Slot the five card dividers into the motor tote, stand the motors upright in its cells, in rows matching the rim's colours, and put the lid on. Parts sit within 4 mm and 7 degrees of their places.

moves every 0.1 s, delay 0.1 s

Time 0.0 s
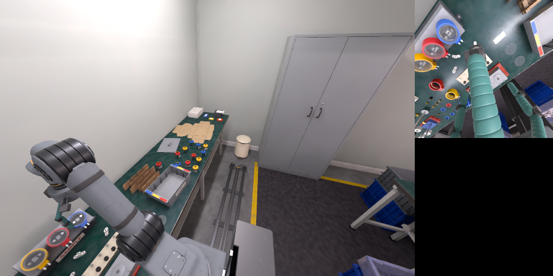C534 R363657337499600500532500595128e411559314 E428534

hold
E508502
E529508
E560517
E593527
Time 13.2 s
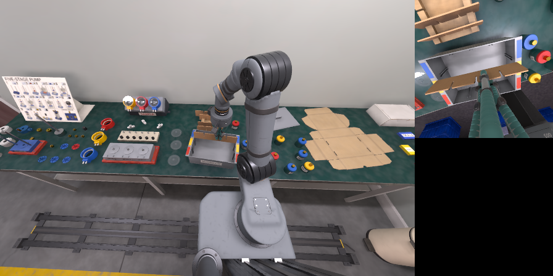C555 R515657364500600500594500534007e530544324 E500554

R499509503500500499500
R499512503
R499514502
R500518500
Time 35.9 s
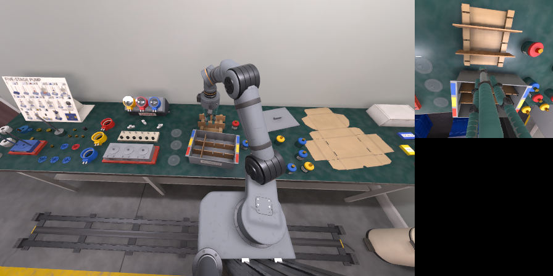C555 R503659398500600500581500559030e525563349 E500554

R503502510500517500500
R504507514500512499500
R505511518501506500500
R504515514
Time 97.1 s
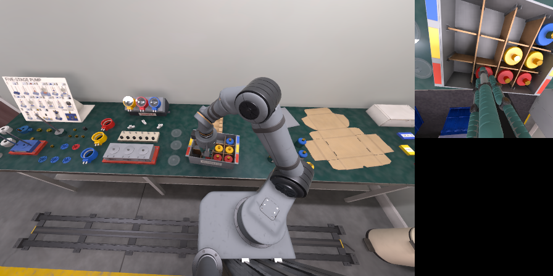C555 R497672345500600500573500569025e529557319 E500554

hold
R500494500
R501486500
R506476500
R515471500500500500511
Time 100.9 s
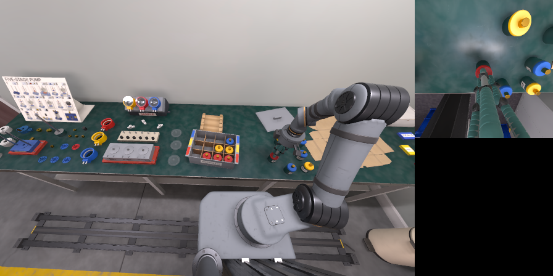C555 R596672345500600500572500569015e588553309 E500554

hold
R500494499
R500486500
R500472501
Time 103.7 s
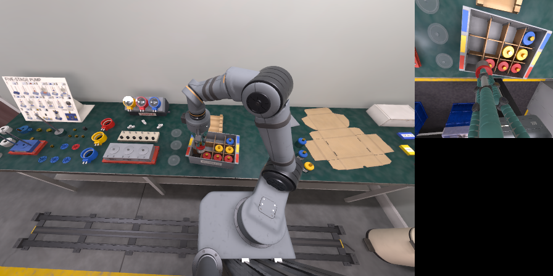C555 R485647347501600499573500569015e527550317 E500554

R490510500
R497506499
hold
hold
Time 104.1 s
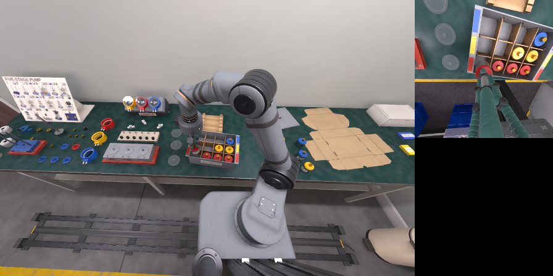C555 R481651348500600500573500569015e525552318 E500554

hold
hold
R500504500
R501510500
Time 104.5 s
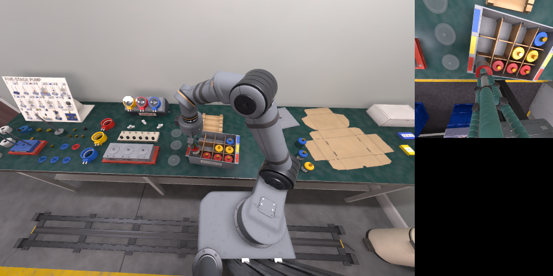C555 R481651348500600500573500569015e525552318 E500554

R501520500
R501527499
R500531499
R500530500
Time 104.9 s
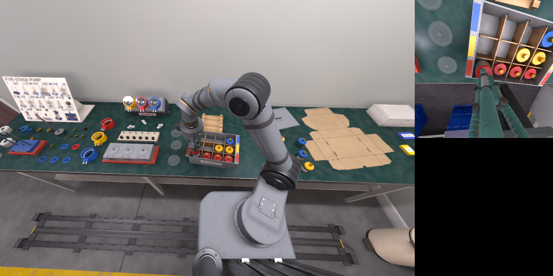C555 R481662347500600500573500569015e521556320 E500554

R501524500
R501516500
R500510500
R500507499500500500510
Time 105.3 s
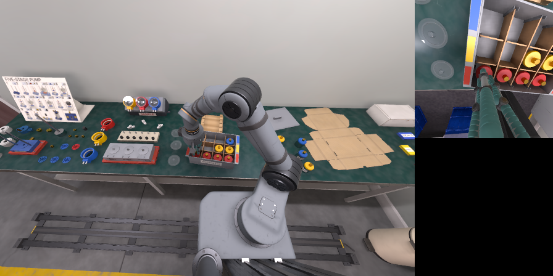C555 R481670348500600500573500569015e519559322 E500554

R500504500
hold
hold
Re503502497
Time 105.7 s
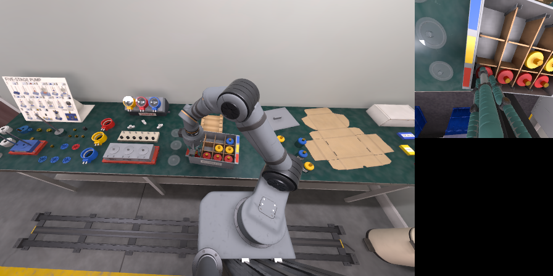C555 R481672348500600500573500569025e518560323 E500554

hold
hold
hold
R499493500
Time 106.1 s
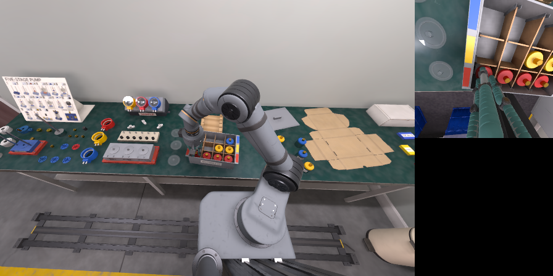C555 R481672348500600500573500569025e519561323 E500554

R501485500
R507476502
R516471504500500500511
R530476507
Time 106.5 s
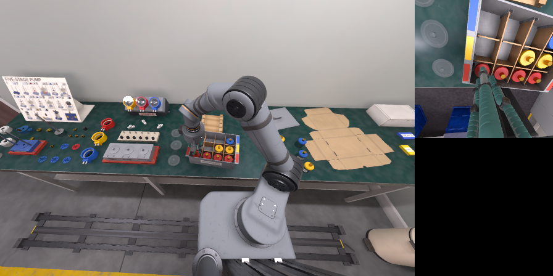C555 R484664348500600500573500569025e522557321 E500554

R543487509
R551496510
R553499511
R552500511
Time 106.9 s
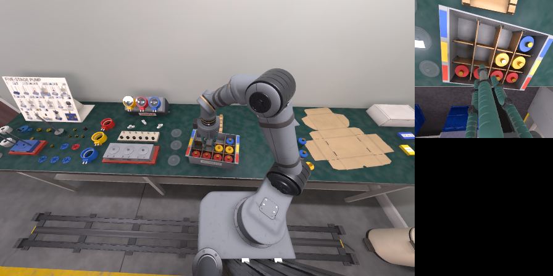C555 R505659352499600500573501569036e538551318 E500554

R552500512
R552500511e530500497
R551500511
R552500511
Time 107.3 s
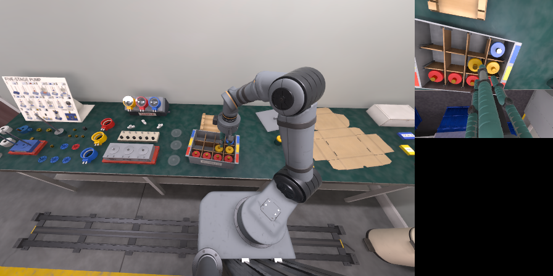C555 R528659357499600500573501569036e551550317 E500554

R552500512
R552500511
R552500511
R552500511
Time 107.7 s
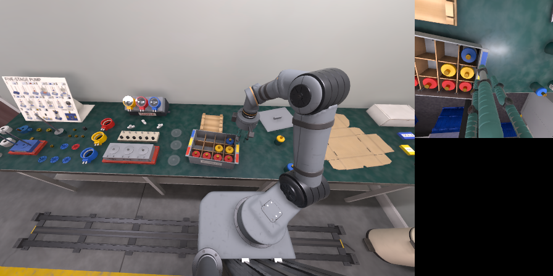C555 R550659362500600500573500569036e563549317 E500554

R552500511
R552500512
R552500512
R551500512500500500500
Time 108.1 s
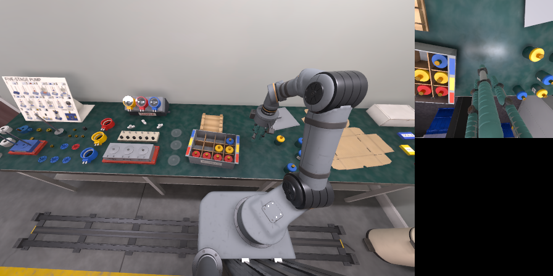C555 R573659366500600500573500569036e574551319 E500554

R551500512
R552501511
R552501511
R550501511
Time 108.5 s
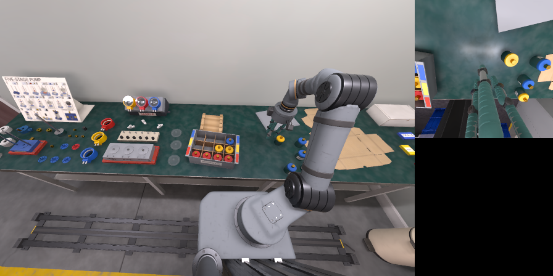C555 R596659371499600499572501569036e585555322 E500554

R545502510
R538506509e520515506
R530510507
R518513504
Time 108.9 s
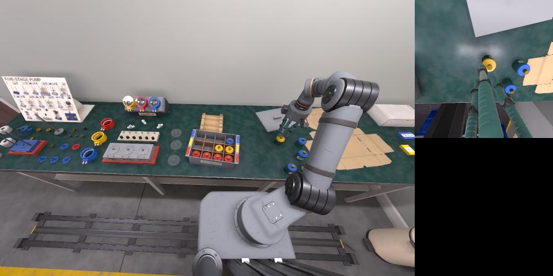C555 R613661375499600499572501569036e594562326 E500554

R508513502
R501508501
hold
R500500500
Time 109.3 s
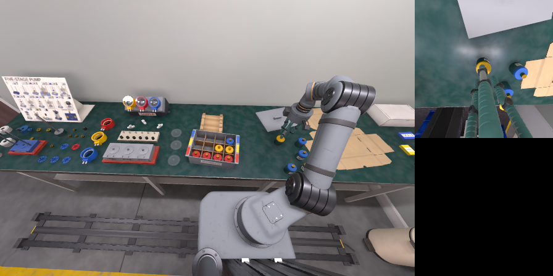C555 R615665375500600500573500569036e596564327 E500554

hold
hold
R500506500
R501511500500500500496
R501515500
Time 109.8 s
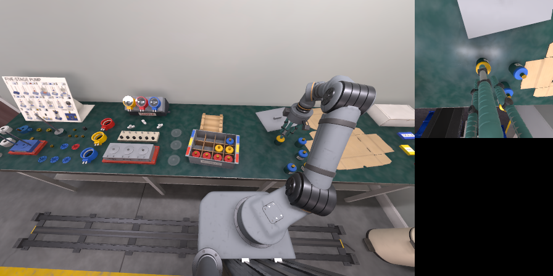C555 R615666375500600500572500569036e596565328 E500554

R501516501500500500464
R500512500
R500506500
hold
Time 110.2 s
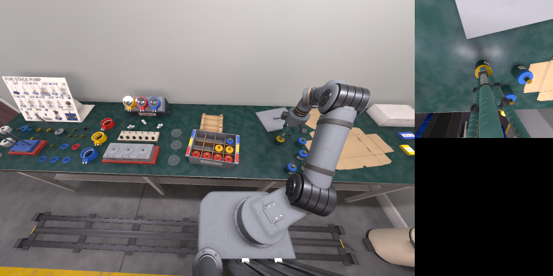C555 R615672375500600500573500569016e597567330 E500554

hold
R501495499
R501486500
R500470501
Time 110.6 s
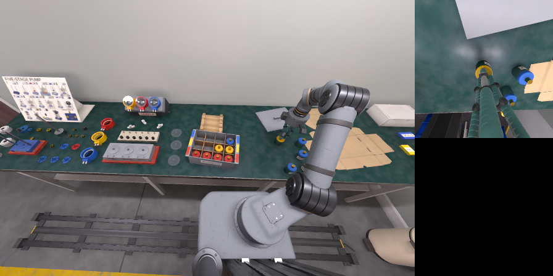C555 R615672375500600499573500569015e597567329 E500554

R497457500
R490453499
R480454498
R467466496
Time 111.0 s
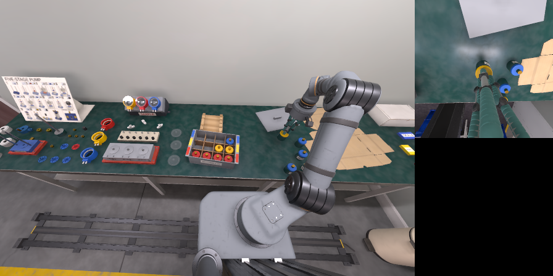C555 R612653375500600500573500569015e591557323 E500554

R455480494500500500500
R448491493
R446497492
R447499492e478493492
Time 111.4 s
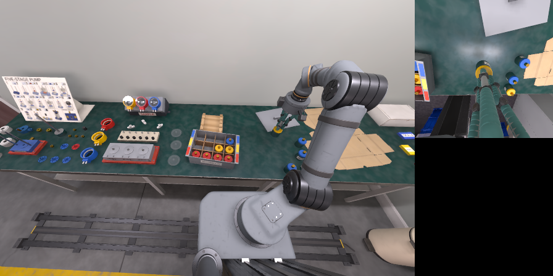C555 R593646372501600501573499569015e580550318 E500554

R447499492e479495494
R448499492e479495495
R446500493
R447499493
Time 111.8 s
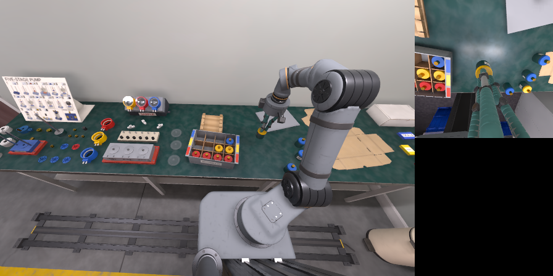C555 R570646369500600500573500569015e571548316 E500554

R447499492
R447499492
R447499492
R446500493
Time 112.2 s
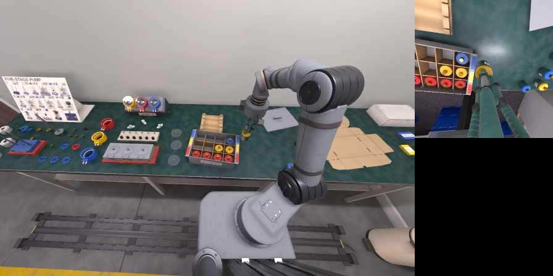C555 R547646366500600500573500569015e560547316 E500554

R446500493500500500500
R447499493
R447499492
R448500492
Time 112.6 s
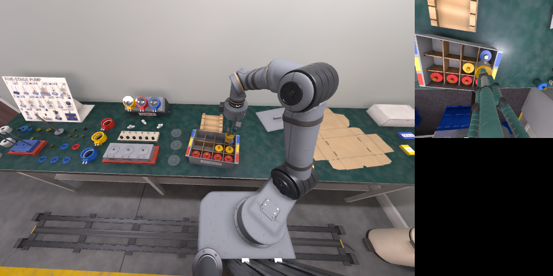C555 R524646363501600500573500569015e548547318 E500554

R451500493
R458502494
R466506496
R479509497
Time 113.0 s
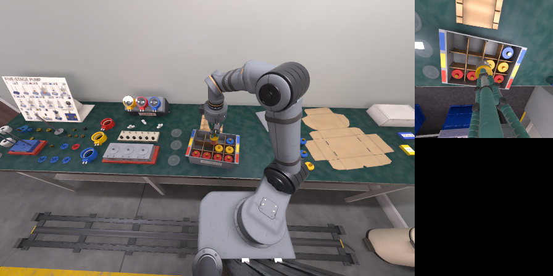C555 R504647361501600500573500569015e537549321 E500554

R490510499
R497507499
hold
R501499500
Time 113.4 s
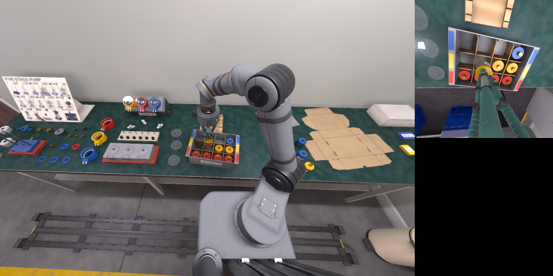C555 R499651360500600500573500569015e535550322 E500554

hold
hold
hold
R501506500e501506501
R501516500
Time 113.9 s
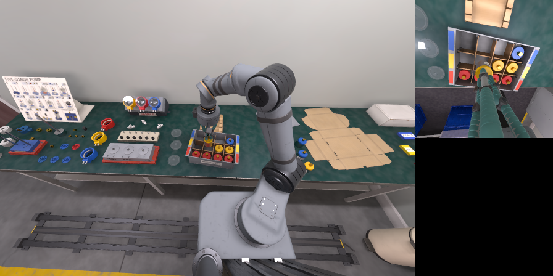C555 R500652360500600500573500569015e535551322 E500554

R501528500
R500535500
R500535499
R501528499
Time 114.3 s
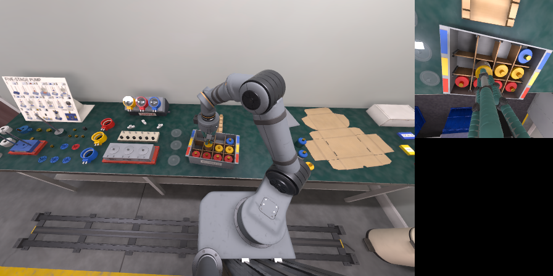C555 R500666360500600500573500569015e532557326 E500554

R501518500
R500511500500500500510
R500505500
hold
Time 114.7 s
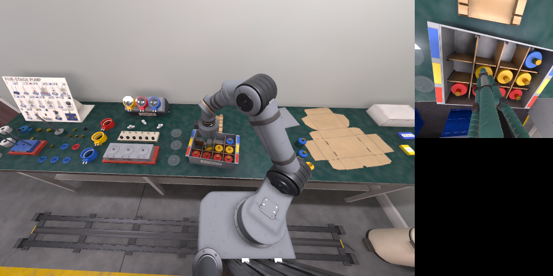C555 R500672360500600500573500569019e530560328 E500554

hold
hold
hold
R499493500
R501485499
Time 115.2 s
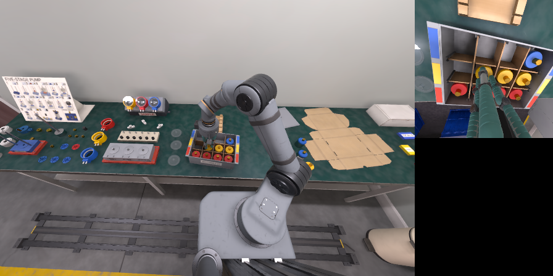C555 R500671360500600500573500569025e530559328 E500554

R508475497
R519470495500500500511
R534477491
R546489487
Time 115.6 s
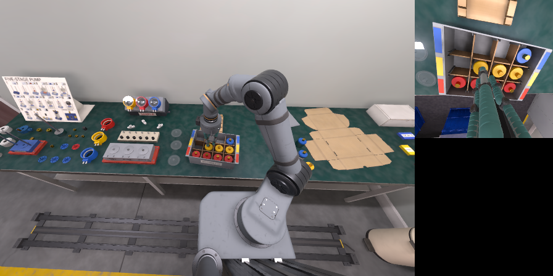C555 R505660359500600500573500569026e539552322 E500554

R553496485
R554499485
R554500484
R553500484
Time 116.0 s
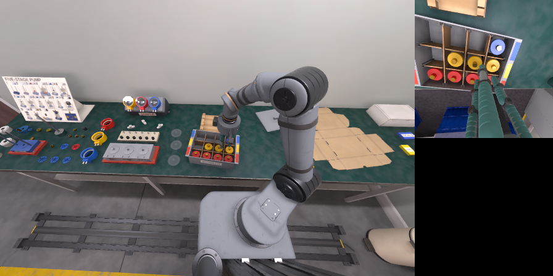C555 R525659353499600500573500569036e550548315 E500554

R553500485
R554500485
R554500485
R553499485
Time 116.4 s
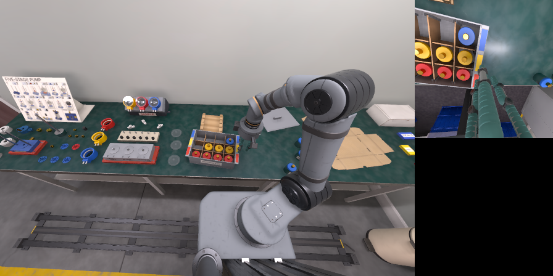C555 R551659345499600500573500569036e567544304 E500554

R553499485
R553500485
R553500485
R554500485
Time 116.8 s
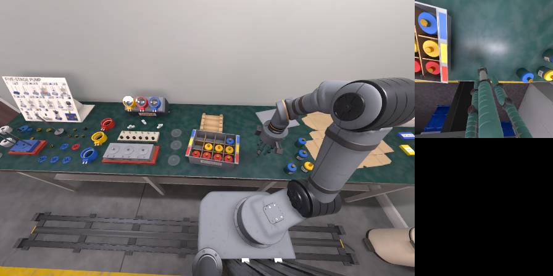C555 R574659338500600500573500569036e577543296 E500554

R554500485
R553500485500500500500e524506487
R551501486
R548502486
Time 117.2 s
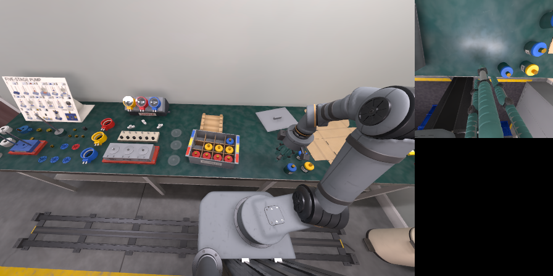C555 R598659332499600500573501569036e588545290 E500554

R540506489
R531510492
R519513496
R509513498
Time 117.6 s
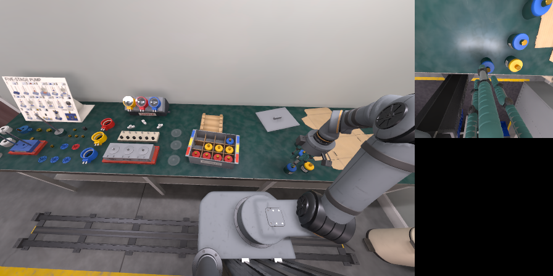C555 R614662327499600500573501569036e595547290 E500554

R503509499
hold
hold
hold
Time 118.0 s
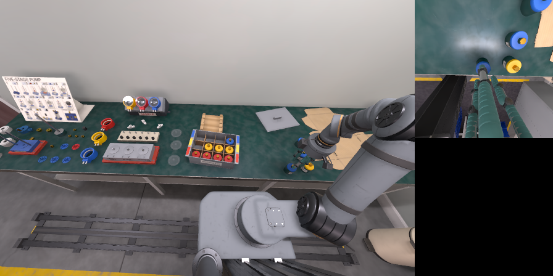C555 R615665326500600500573500569036e596548291 E500554

hold
hold
R500505501
R500511501500500500496
R499515501
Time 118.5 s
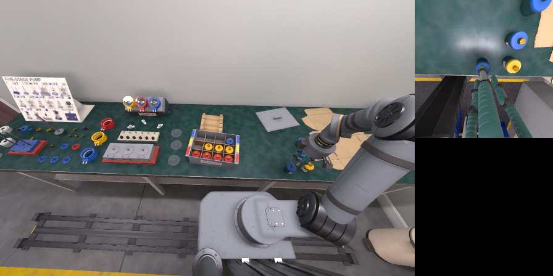C555 R615666327500600500573500569036e596549292 E500554

R500516500500500500464
R500511500
R500506500
hold
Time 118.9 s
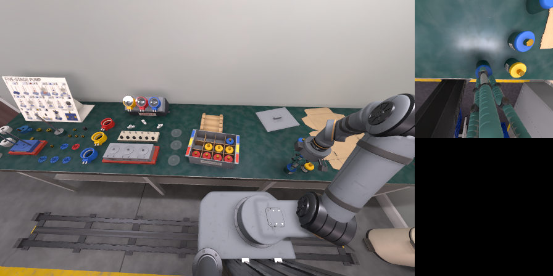C555 R615672327500600500573500569016e598551296 E500554

R500501500
hold
hold
R500494500
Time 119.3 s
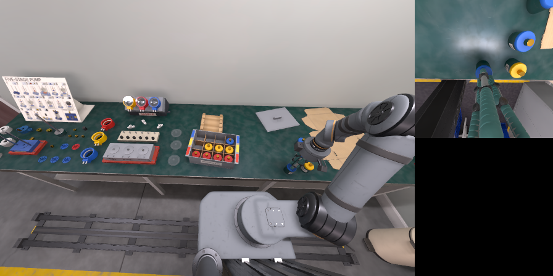C555 R615672327500600500573500569015e598551296 E500554

R500485500
R500470501
R498458501
R490452505
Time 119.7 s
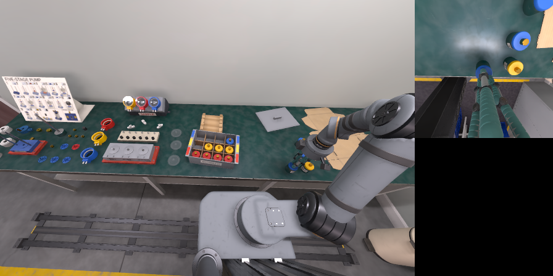C555 R615663327500600500573500569015e594546289 E500554

R481455509
R468467516
R458482520
R452493523
